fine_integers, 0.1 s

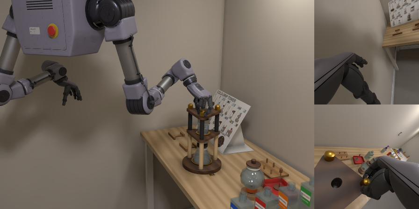R 406 -416 304, 0 0 -100, -18 -98 0, 19, tips 14 30 124, 22 63 125, 5 64 125, -12 43 56, -28 41 51. L 333 306 291, 0 -1 -100, -100 0 0, 96, tips 15 12 123, 26 -105 124, 5 -106 125, -16 -106 122, -40 -102 103. Base. Camera -827 -835 706, 85 45 -27, 47 -88 -1
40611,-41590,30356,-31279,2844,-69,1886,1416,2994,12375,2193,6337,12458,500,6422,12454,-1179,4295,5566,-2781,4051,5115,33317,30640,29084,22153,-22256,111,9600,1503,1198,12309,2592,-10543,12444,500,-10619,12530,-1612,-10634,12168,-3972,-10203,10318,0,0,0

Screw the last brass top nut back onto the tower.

40592,-41557,30262,-31443,-272,-40,2004,1360,2996,12368,2193,6432,12459,500,6476,12437,-1159,4304,5567,-2763,4062,5117,33289,30631,29076,22141,-22247,112,9600,1500,1195,12310,2592,-10540,12445,500,-10616,12531,-1612,-10633,12168,-3972,-10201,10319,0,8,3
